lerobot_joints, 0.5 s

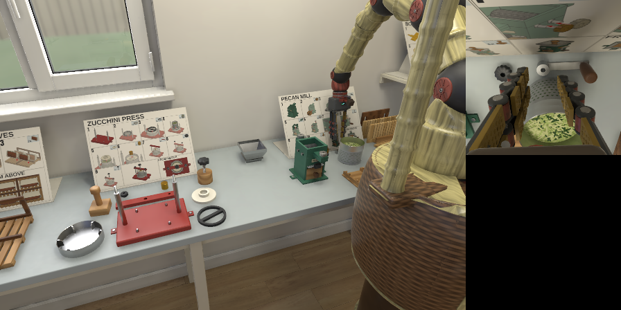R joints 9 48 24 71 -3 46 -12, 664 -113 94, -15 -2 -99, 9 -100 0, 36. Torso joints 414. Base. Camera -458 631 690, 86 -18 -48, -22 -98 -4
{"j1.pos": 9.2, "j2.pos": 48.2, "j3.pos": 23.6, "j4.pos": 70.6, "j5.pos": -3.1, "j6.pos": 46.0, "j7.pos": -11.9, "grip.pos": 28, "t1.pos": 414.4, "forward.pos": 0.0, "left.pos": 0.0, "turn_left.pos": 0.0}

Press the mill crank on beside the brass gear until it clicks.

{"j1.pos": 9.2, "j2.pos": 48.2, "j3.pos": 24.0, "j4.pos": 70.9, "j5.pos": -3.2, "j6.pos": 44.9, "j7.pos": -11.8, "grip.pos": 28, "t1.pos": 414.4, "forward.pos": 0.0, "left.pos": 0.0, "turn_left.pos": 0.0}
